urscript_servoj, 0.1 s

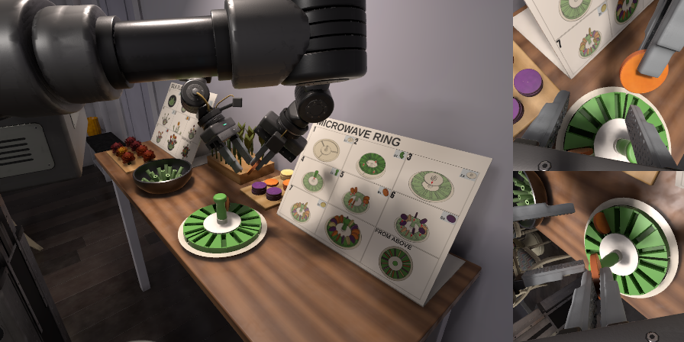R joints 93 23 -105 88 -57 38 -64, 487 -71 195, -41 48 -77, 57 -52 -63, 6. L joints 88 19 -102 122 -52 -37 -44, 474 -5 172, 39 -47 -79, -72 -69 5, 60. Torso joints 803. Base. Camera 206 -695 497, 37 83 -43, 91 -42 -4
servoj([1.6273, 0.4072, -1.8269, 1.5354, -0.9967, 0.6686, -1.1152]) # right
rq_move(241) # right
servoj([1.5371, 0.3304, -1.7867, 2.1359, -0.9129, -0.6430, -0.7612]) # left
rq_move(116) # left
set_torso([0.803])
set_base([0.000, 0.000, 0.0000])

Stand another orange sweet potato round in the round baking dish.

servoj([1.6581, 0.3995, -1.8466, 1.6439, -0.9954, 0.5402, -1.1481]) # right
servoj([1.5539, 0.3565, -1.7861, 2.0324, -0.9481, -0.4876, -0.7531]) # left
set_base([0.000, 0.000, -0.0003])
